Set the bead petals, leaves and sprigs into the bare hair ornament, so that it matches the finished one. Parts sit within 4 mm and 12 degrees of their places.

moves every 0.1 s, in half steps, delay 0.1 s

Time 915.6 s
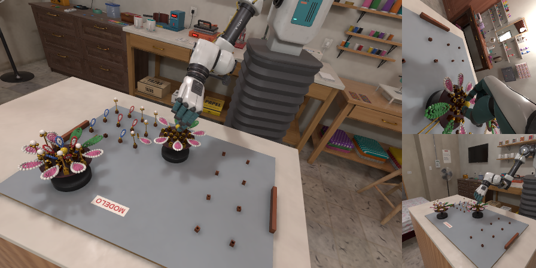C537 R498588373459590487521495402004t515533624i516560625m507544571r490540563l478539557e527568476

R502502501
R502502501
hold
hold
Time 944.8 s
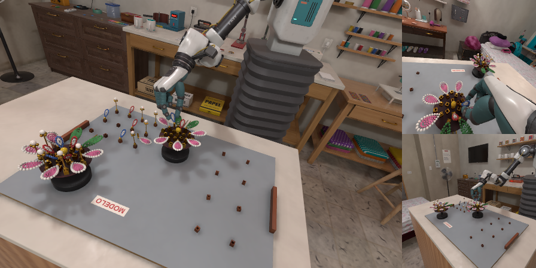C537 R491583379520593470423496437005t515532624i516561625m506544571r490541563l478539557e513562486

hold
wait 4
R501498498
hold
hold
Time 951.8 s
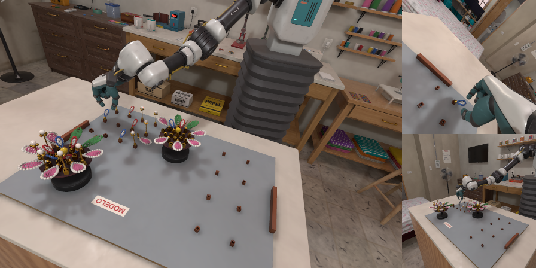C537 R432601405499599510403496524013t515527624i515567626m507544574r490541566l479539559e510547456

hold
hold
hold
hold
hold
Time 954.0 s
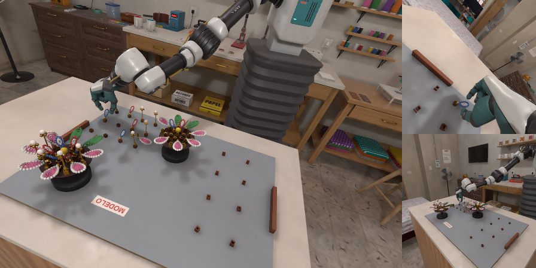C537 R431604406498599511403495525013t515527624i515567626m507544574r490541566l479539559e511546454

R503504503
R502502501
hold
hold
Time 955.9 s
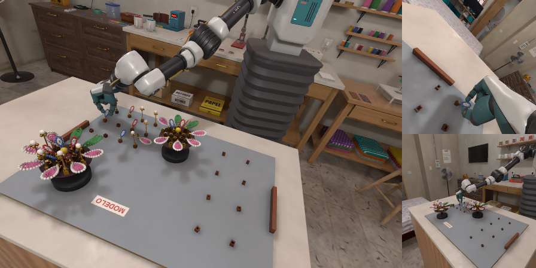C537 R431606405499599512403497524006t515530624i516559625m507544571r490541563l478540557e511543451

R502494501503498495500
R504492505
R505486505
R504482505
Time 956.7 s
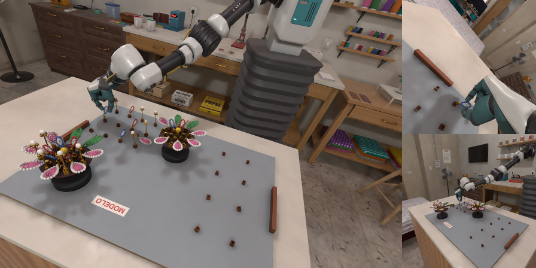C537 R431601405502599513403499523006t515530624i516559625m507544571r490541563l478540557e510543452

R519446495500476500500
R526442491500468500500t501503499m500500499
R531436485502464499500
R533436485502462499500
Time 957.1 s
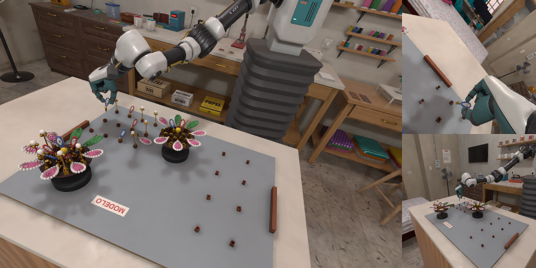C537 R434592403500599514400499508006t515530624i516559625m507544571r490541563l478540557e508547460

R533438483500460500500
R531446485499460498500
R531458485501462498500
R531474485502462499500
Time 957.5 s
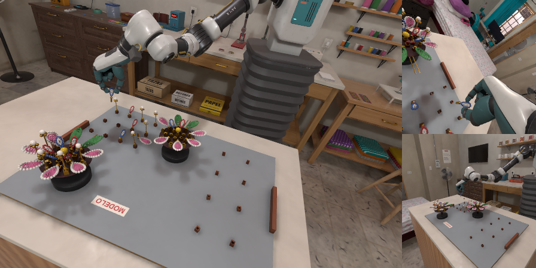C537 R441579399496599514403499476006t516531624i516559625m507544570r490541563l478540557e503548470

R533486483500462500500
R533494483500460500500
R531496485500462500500
R531496485500462500500
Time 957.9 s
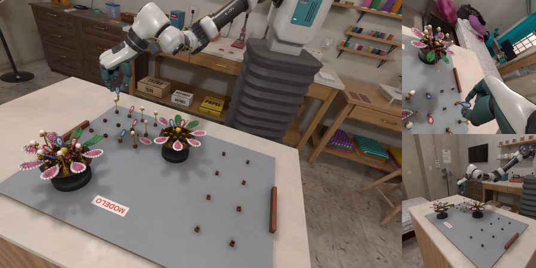C537 R447577395492599513413500450006t516531624i516559625m507544570r490541563l478540557e502549475

R531496483500462500500
R533498483500460500500
R531496483499460498500
R531496485499462498500
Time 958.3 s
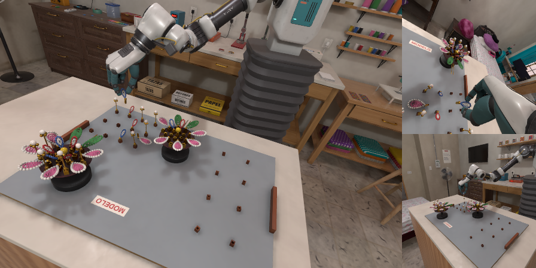C537 R453577392488599511431500428006t516531624i516559625m507544570r490541563l478540557e500549479

R531496485500462500500
R533498485500462500500
R531496483500462500500
R531496483500462500500
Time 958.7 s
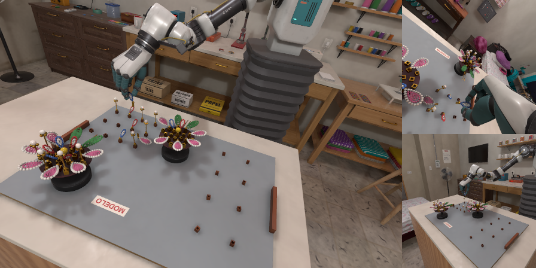C537 R458577389486599508450500413006t516531624i516559625m507544570r490541563l478540557e498548481

R531496483500460500500
R531496485500460500500
R531496485500462500500
R531496485500462500500
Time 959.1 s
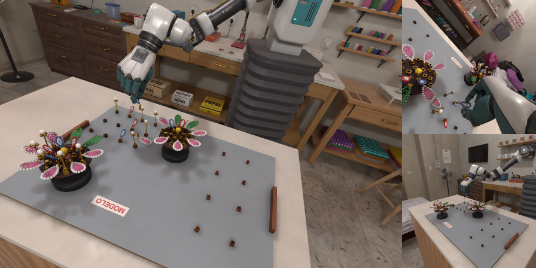C537 R464577385484599504477500403006t516531624i516559625m507544570r490541563l478540557e497547482

R531496483500460500500
R531496483500460500500
R531498483500462500500
R531498485500462500500
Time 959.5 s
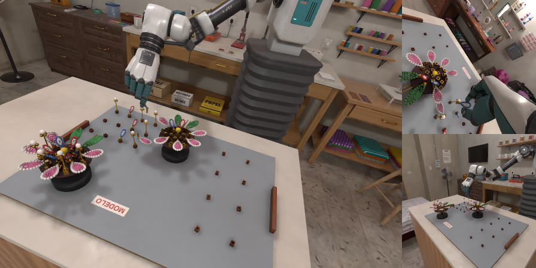C537 R471577381483599499508501400006t516531624i516559625m507544570r490541563l478540557e498546479

R531496485500460500500
R531496485500462500500
R531496483500462500500
R531496483500460500500
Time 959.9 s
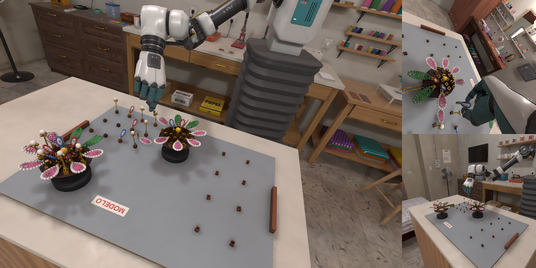C537 R477577377484599495535501406006t516531624i516559625m507544570r490541563l478540557e499546474

R531496485500460500500
R531496485500462500500
R531496485501462502500
R529496486501462502500
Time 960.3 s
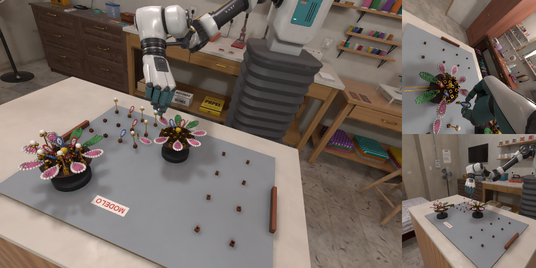C537 R482577374486599491557501418006t516531624i516559625m507544570r490541563l478540557e502546468

R529496486500460500500
R531496483500460500500
R529498484500462500500
R529504486500462500500
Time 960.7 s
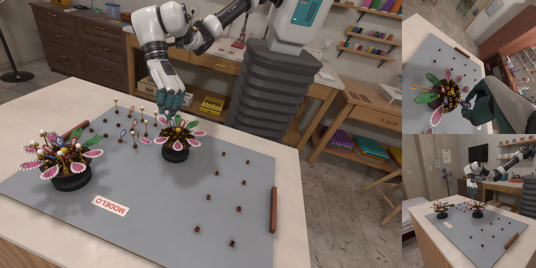C537 R489577370489598487580501440006t516531624i516559625m507544570r490541563l478540557e507544456

R529512486500462500500
R528520488500466500500
R523524492500472500500
R515520496501482502500
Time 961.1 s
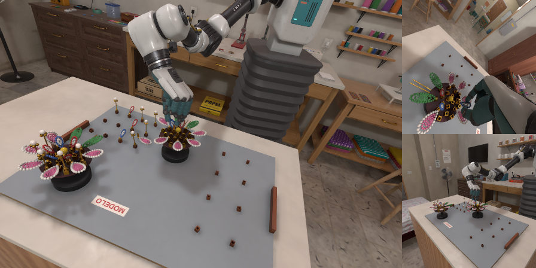C537 R494581366493599484593501463006t516531624i516559625m507544570r490541563l478540557e513541447

R508510498501492502500
R504504501
R503498503498500501500
hold
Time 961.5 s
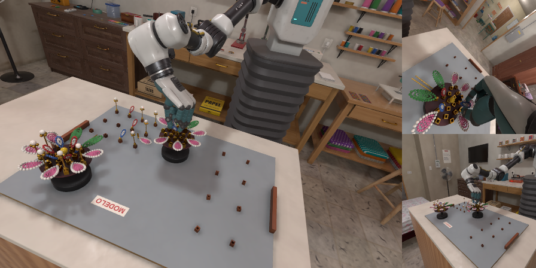C537 R495584365493599484595502469006t516531624i516559625m507544570r490541563l478540557e514541446

R501496504500500500500
hold
R502496501
hold
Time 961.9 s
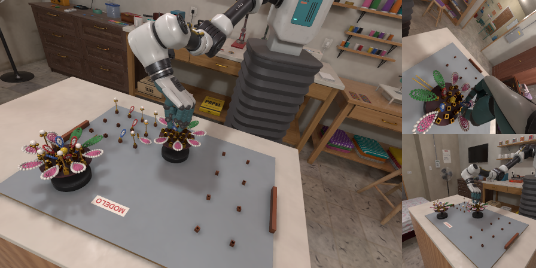C537 R495584366493598484595502469006t516531624i516559625m507544570r490541563l478540557e514541446

hold
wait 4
R502496501501500502500
R502498501501500504500
R504500501501500504500
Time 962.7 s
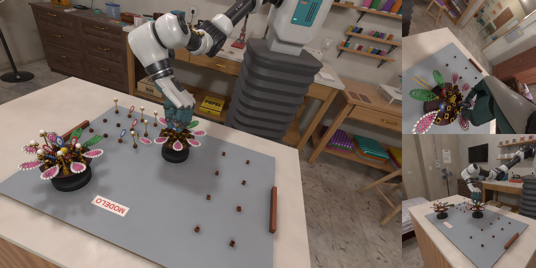C537 R495584365492598485595503469006t516531624i516559625m507544570r490541563l478540557e515541445

R504502501501500504500
R502502501
R503504503501502502500
R503504503
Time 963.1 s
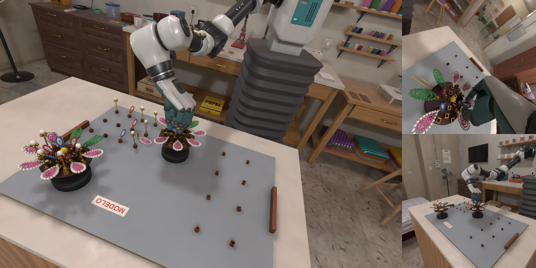C537 R495585365490598485595505468006t516531624i516559625m507544570r490541563l478540557e515541445

R505504503
R502500501
R501500502
hold
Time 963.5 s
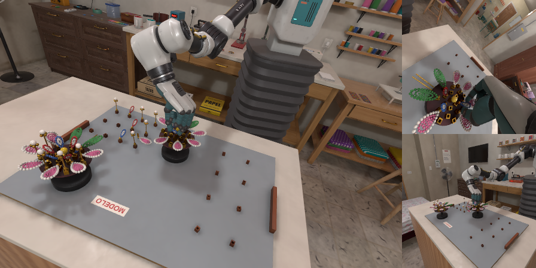C537 R495586365490598485595505468006t516531624i516559625m507544570r490541563l478540557e516542445

R503498503
R503498503
R503500503
hold
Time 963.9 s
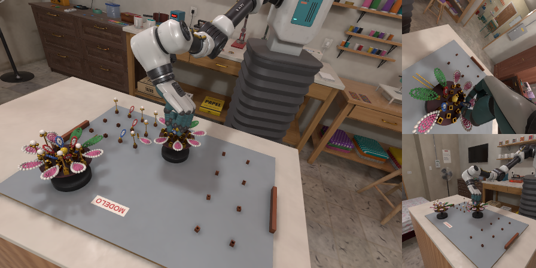C537 R495587365490598485595505468006t516531624i516559625m507544570r490541563l478540557e516542445

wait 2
R503498503
R503498503499498502500
R503500503
R503502503
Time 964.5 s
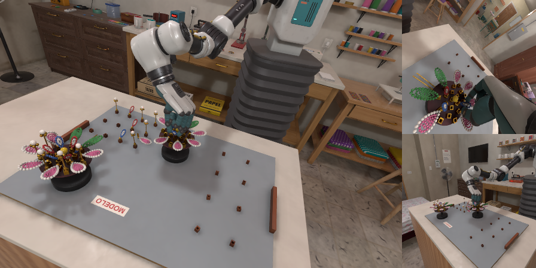C537 R495587365489598485595506469006t516531624i516559625m507544570r490541563l478540557e516542445

hold
R501500504
hold
hold
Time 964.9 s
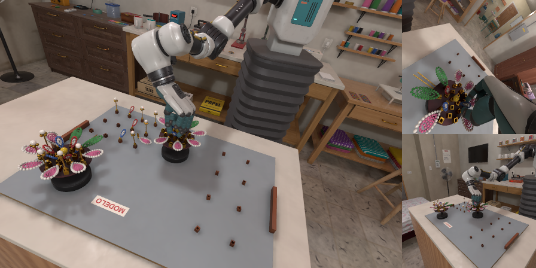C537 R495588365489598485595506469006t516531624i516559625m507544570r490541563l478540557e516542445

R502496501
hold
hold
hold
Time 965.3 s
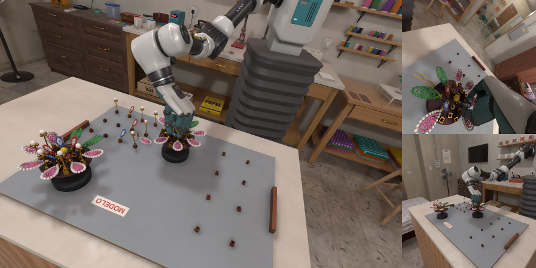C537 R495588365489598485595506469006t516531624i516559625m507544570r490541563l478540557e516542445

hold
hold
R503496503t500502500i500499500
Rt501500500i500499500
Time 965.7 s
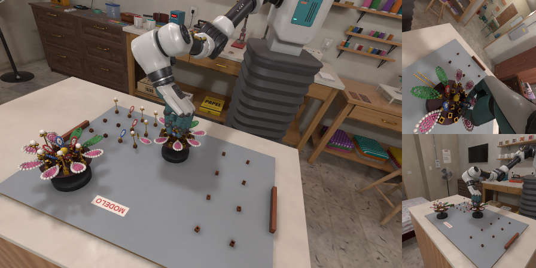C537 R495588365489598485595506469006t516531624i516559625m507544570r490541563l478540557e516542445

Rt500498500i500502500
Rt500497500i500503500
hold
Ri500505500m500500501r500500501
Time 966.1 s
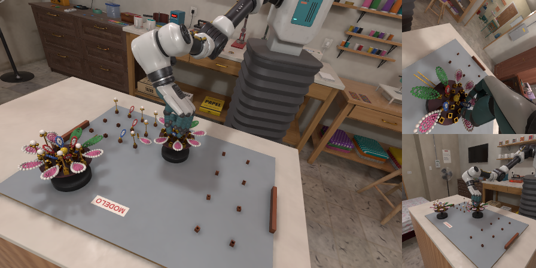C537 R495588365489598485595506469009t516528624i516561626m507544570r490541563l478540557e516542445

Rt500501500m500500502r500500502l500500501
Ri499503500l500500502
R503494503m500500502r500500502
R503490503m500500502
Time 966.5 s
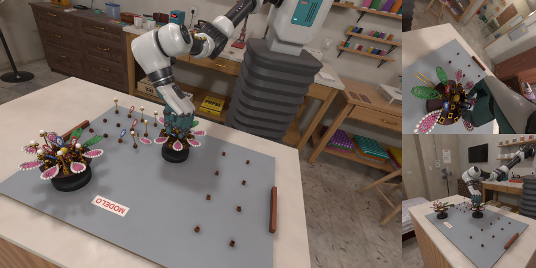C537 R495588365489598485595506469011t516528624i515565626m507544572r490541565l478540558e516542445

R501482504
R495470505498502501500t499500500l501499501
R482462511490506501500t499498500i500501499
R462460521482508503500
